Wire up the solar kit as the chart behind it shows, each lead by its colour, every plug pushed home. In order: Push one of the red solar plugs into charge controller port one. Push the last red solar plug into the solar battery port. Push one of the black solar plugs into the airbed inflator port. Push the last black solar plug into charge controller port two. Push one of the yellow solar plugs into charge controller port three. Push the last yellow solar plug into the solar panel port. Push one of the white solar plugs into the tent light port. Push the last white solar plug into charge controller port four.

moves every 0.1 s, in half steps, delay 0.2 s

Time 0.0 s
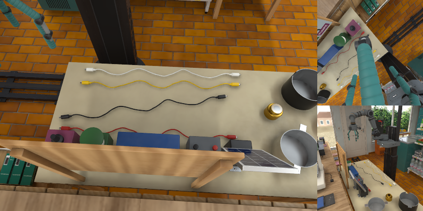C564 R421603339500600500400500506128e427521397

hold
B500503499
B500512497
B500524493
B500536490
B500545487
B499554485
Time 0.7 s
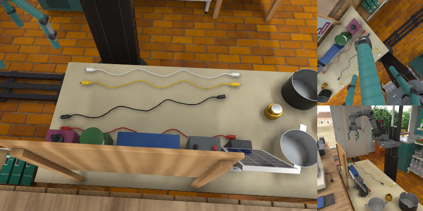C564 R425603339500600500400500507128e431521397

B498560483
B498564481
B497564481
B496564482
B495561482
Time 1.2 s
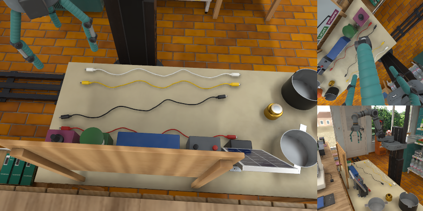C564 R449603338500600500401500513128e456521395

B494556483
B495549486
B496540489
B496529491
B497518495
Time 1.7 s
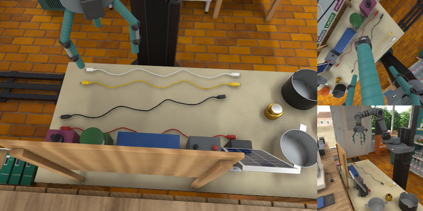C564 R472603337500600500402500519128e483521394

hold
hold
hold
hold
hold
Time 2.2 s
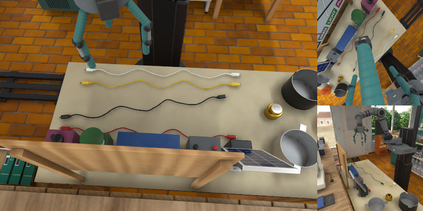C564 R476603337500600500402500521128e490521394

hold
hold
hold
R488510497500502500460
R475524493500502500460
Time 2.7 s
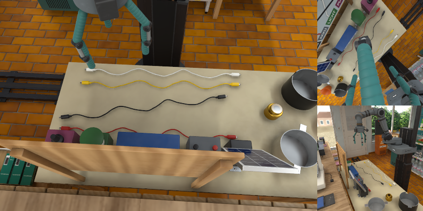C564 R476603337500600500402500521128e490521394

R450544485500506500460
R428562480500508500460
R414572476497510501460
R411578475497512501460
R410578476497514503460
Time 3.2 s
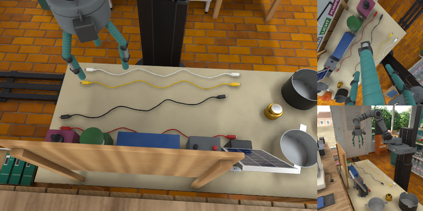C564 R461616333500600500403499526097e482526386

R409578474497514503460
R409580474495516502460
R411584475495516502463
R414588476497516503500
R421592477497514503500
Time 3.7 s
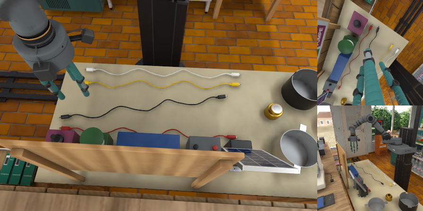C564 R437638327499600499408499539052e465539374

R428598480497514503500
R438602482497514503500
R452604486494512504500
R468600488494508504500
R483574495497506503500
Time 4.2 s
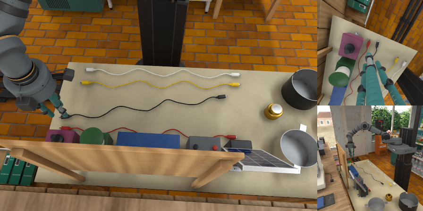C564 R421662323498600499413498550033e452556366

R494546498
R499522497497502501500
hold
hold
hold
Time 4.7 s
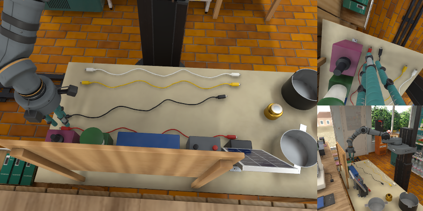C564 R418676322496600498415498553033e448568363

R502518496
R502540490499500502500
R501556487
R500560489
R497550497
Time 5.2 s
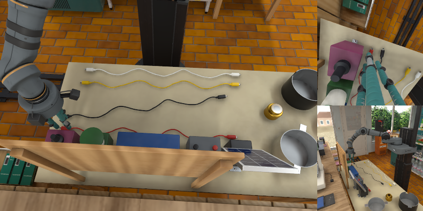C564 R418682320496600497416498553033e448571362

R498534499498500499467
R500520500500500500500
R501508498502498501500
R501502498504498500500
R500500500504496500500
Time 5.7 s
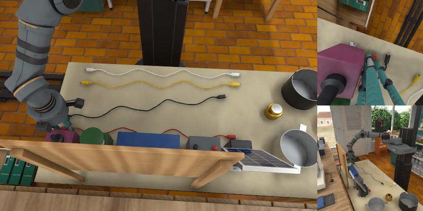C564 R418692320496600498416498553025e447582360

R499502502504488502500
R499502502502482501500
hold
hold
hold
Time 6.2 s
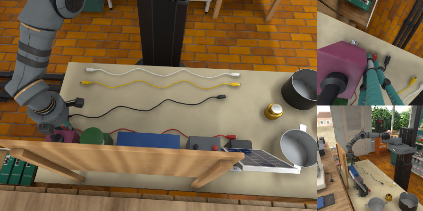C564 R418692320496600500411496545020e447584359

R506484502500498500500
R514466502500496500500
R530442502500480500500
R549432503502464501500
R574444506503450499500
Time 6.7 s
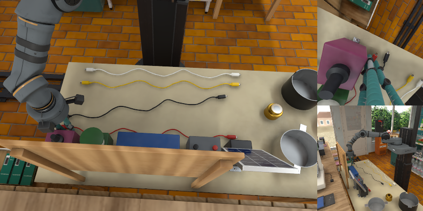C564 R420688320496600500409496542020e448579360

R592468509503442499500
R596486509503440499500
R593496507503440499500
R586500507501438498500
R582500507500440500500
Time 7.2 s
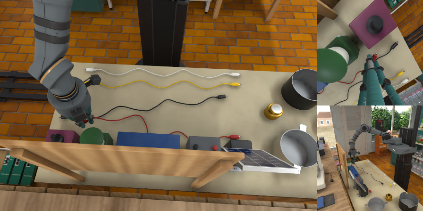C564 R441677322496600498400496494020e460561359

R582500507500440500500
R582500507503440499500
R580500506503440499500
R580500506501440498500
R580500506501440498500
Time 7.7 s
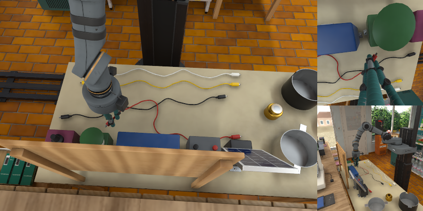C564 R464677323497600497420496440020e473555358

R582500507500440500500
R584500508500440500500
R588500508501440498500
R595500508501440498500
R597502507500442500500
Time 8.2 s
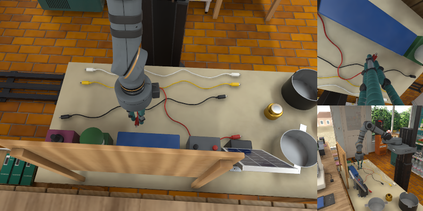C564 R486677325499600496466496406020e487552357

R597506503500448500500
R589512497501456498500
R558520488501472498500
R525524482500488500500
R504516486
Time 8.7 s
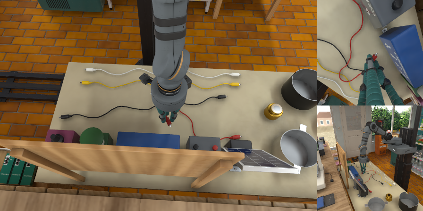C564 R511679325501600497513496401020e504553356

R499506493
hold
hold
R499500497500508500500
R500502496500518500500
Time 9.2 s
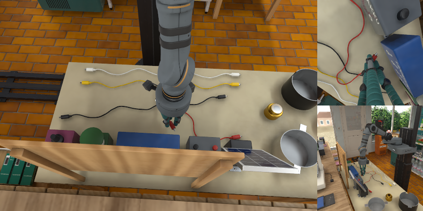C564 R512682323501600497515496401020e507557354

R499502491500532500500
R500502489500544500500
R499502487500550500500
R499502487498548499500
R499502487498536499500
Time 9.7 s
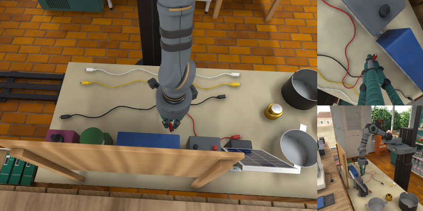C564 R512683320500600496483497402020e507558353

R497502486500522500500
R498500484500510500500
R499500482
R499500478
R500500476
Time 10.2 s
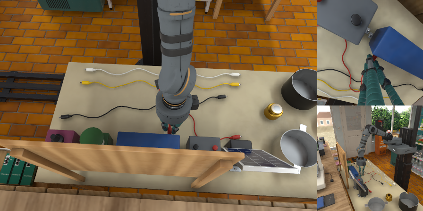C564 R512683317500600496464496407020e508560352

R498500469
R498500464
R499500467
hold
R500500485
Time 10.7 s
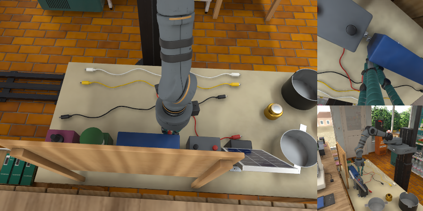C564 R511683313500600499464499407020e507563351

R500500496
R500500500
R500498504
R500498504
hold
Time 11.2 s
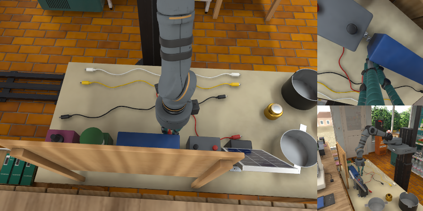C564 R511683314500600496464496407020e507562352

hold
R499498502
hold
hold
hold
R500500500
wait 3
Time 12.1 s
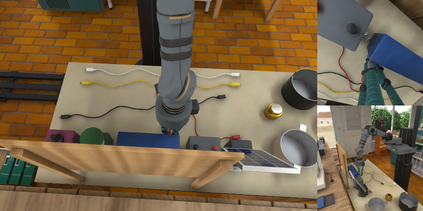C564 R511683314500600496465496407020e507562351

R500500500500500500510
R500500500500500500507
hold
hold
hold
hold
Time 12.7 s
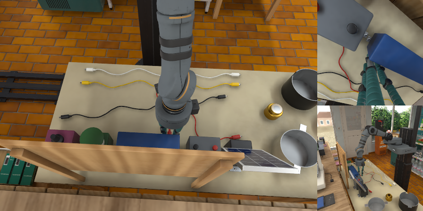C564 R511683314500600496465496407027e507562351

R502496505500510500500
R503492508500518500500
R503480508500514500500
R504468506500504500500
R517458505500488500500
R538458503499474502500
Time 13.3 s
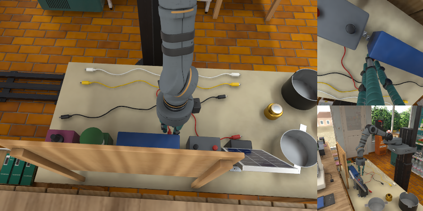C564 R512680315500600495456496410027e508559352

R558476503499460502500
R572494500498448504500
R570504500498442504500
R565504500497440503500
R559502499497442501500
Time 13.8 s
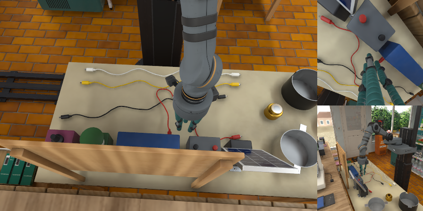C564 R525673315500600494489494401027e515554356

R558502501497442501500
R559504499497442501500
R559504499497442501500
R559502499497442501500
R558504501497442501506
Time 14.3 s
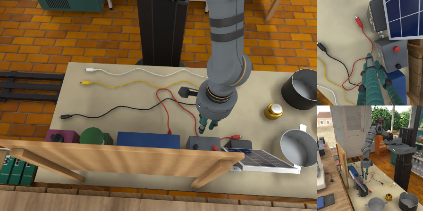C564 R541674315501600492543492410027e525557358

R561504500495442502500
R564504499495442502500
R567502501497444501500
R565502500497452501500
R552502501497466501500
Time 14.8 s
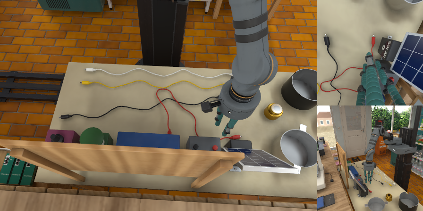C564 R560675315504599491587492451033e536562360

R535502500498478499500
R515502500
hold
R500500500500500500500
hold
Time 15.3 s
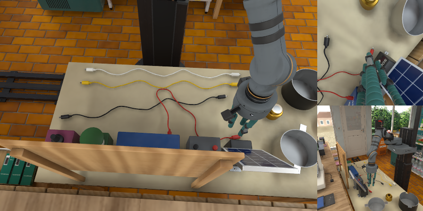C564 R568676315506599491594491467033e540564361

hold
R499510497
R499524493
R500542489498500499500
R500554489
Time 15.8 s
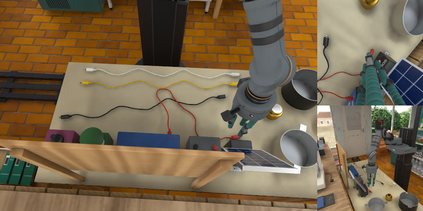C564 R568678315506599491594492467033e541566360

R499550493
R500538496
R501530498
R500524500500500500467
R499514497504500502500
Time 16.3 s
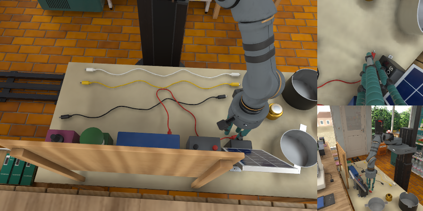C564 R568689313506599490594491468033e542575357

R499508497508498501500
R502504496510496502500
R501502498510496502500
R501502498506490501500
R501502498504482500500
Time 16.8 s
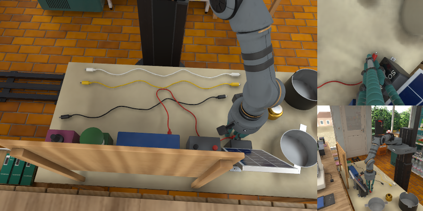C564 R568692312504600497595495469021e542582356

R501502498502486501500
hold
hold
R497486501500502500500
R489468504500506500500
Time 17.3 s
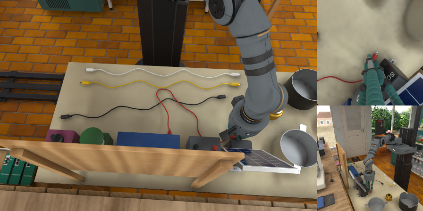C564 R568692312504600500597496477020e542585355

R481450509500526500500
R471444516501544498500
R462450518502556501500
R454464521504560502500
R451480522502562501500
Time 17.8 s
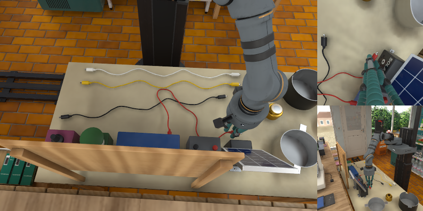C564 R563681314505600498589495455020e539573356

R450490524502562501500
R448494525503562499500
R446498525502560501500
R441506520502558501500
R444514515502554501500
